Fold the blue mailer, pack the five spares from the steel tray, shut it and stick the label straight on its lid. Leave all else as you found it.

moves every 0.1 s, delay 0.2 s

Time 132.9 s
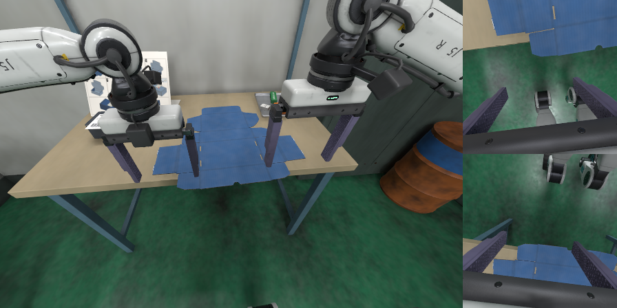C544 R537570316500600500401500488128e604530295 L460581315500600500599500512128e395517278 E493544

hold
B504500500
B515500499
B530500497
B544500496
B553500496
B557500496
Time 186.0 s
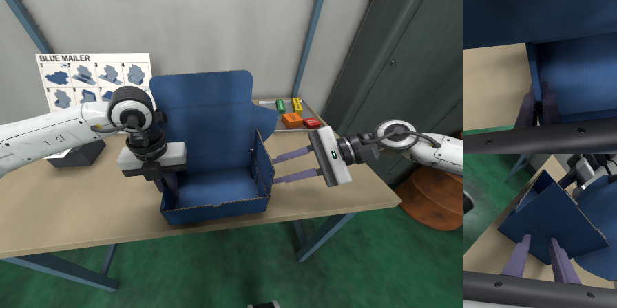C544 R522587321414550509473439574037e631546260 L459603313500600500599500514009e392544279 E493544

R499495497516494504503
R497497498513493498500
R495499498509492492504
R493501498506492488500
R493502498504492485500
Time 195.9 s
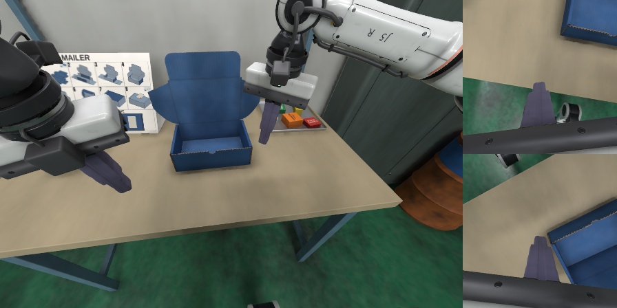C544 R522570332494599510418490557000e594522299 L448568298498598521590493542000e380520264 E493544

R513498470501531504500
R513497469502530504500e519492485
R513497469502530504500
R513497470502530504500
R512497473501528503500
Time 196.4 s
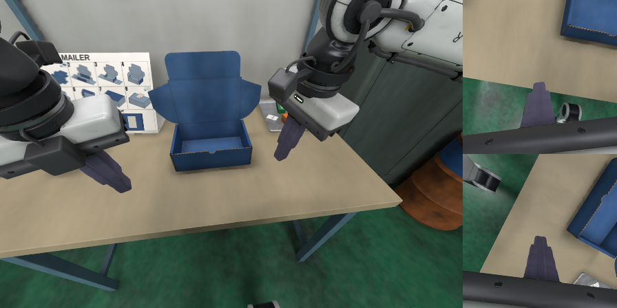C544 R528568317495598518458482589000e603519293 L448568298498598521590493543000e379520264 E493544

R508498483500518502500
hold
hold
hold
hold
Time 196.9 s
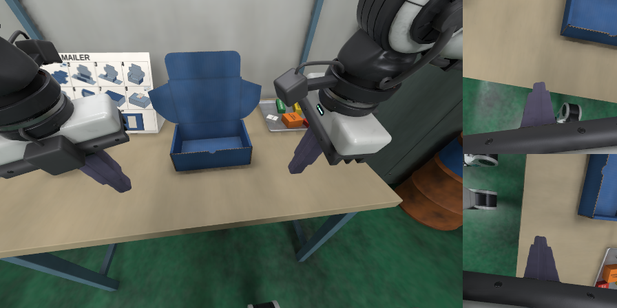C544 R533567307497598521490479597000e608517288 L448568298498598521590493543000e380520264 E493544

B509500500
B524500500
B539500500
B547500500
B547500500
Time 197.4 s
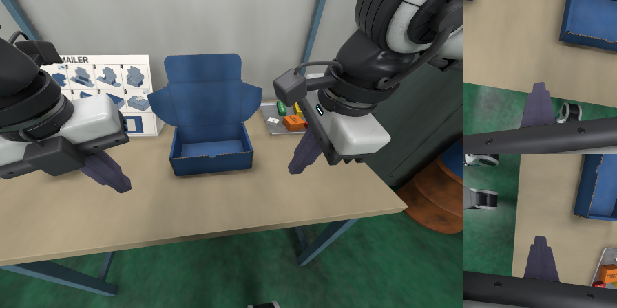C544 R533567308497598521490479597000e608517286 L448567298498598521590493542000e380520262 E493544

B539500500
B525500500
B509500502
B499500510
B497500524
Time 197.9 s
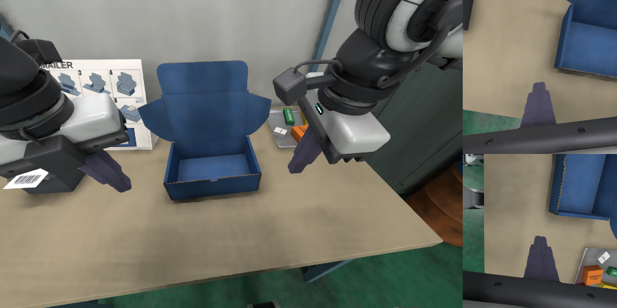C544 R533568307497598520490480597000e608517287 L448568298498598520590493543000e380520263 E493544

R499500500 B499500539
L499500500 B500500552
R499500500 B501500561
B501500567
B500500569
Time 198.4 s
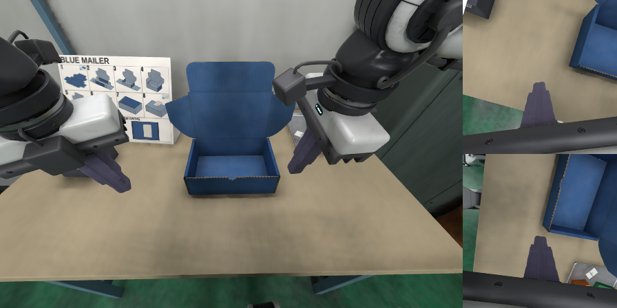C544 R532567307497598520490479597000e609517286 L448567298498598521590493543000e381520267 E493544

L499500500 B500500568
B500500564
B500500556
L501500500 B500500545
L501500500 B500500532
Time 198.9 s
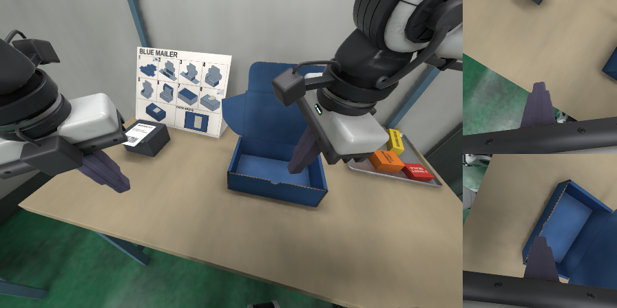C544 R532567307497598520490479597000e608517289 L448567298498598521590493542000e379520264 E493544

B500500517
R501500500 L501500501
hold
hold
hold
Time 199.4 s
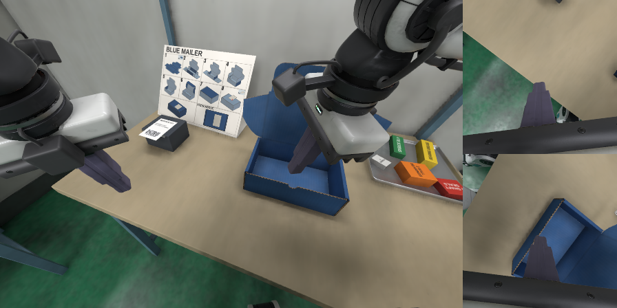C544 R533567307497598521490479597000e608517288 L448567298498598521590493542000e380520264 E493544

hold
E492499
E470497
E444495
E431494
E440495
